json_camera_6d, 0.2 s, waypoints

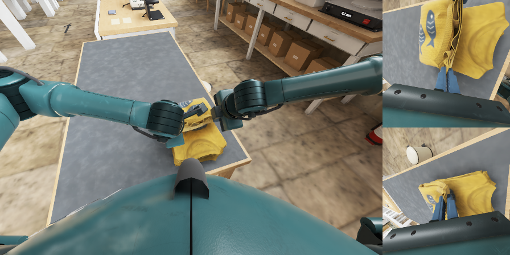R 86 -35 536, -19 14 97, 22 97 -9, 6. L -55 4 506, -3 9 100, 23 97 -8, 4. Base. Head 0 52. Camera 1383, 0 -62 -79
{"right": {"position": [0.086, -0.035, 0.536], "rotation": [0.958, -0.192, 0.215, 0.216, 0.972, -0.094], "gripper": 0.006}, "left": {"position": [-0.055, 0.004, 0.506], "rotation": [0.974, -0.222, 0.046, 0.225, 0.971, -0.080], "gripper": 0.004}, "base": [0.000, 0.000, 0.000], "head": [0.000, 0.906]}

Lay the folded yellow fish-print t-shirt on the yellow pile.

{"right": {"position": [0.091, -0.018, 0.539], "rotation": [0.960, -0.188, 0.210, 0.204, 0.977, -0.060], "gripper": 0.005}, "left": {"position": [-0.051, 0.021, 0.509], "rotation": [0.975, -0.219, 0.045, 0.220, 0.974, -0.044], "gripper": 0.000}, "base": [0.000, 0.000, 0.000], "head": [0.000, 0.905]}
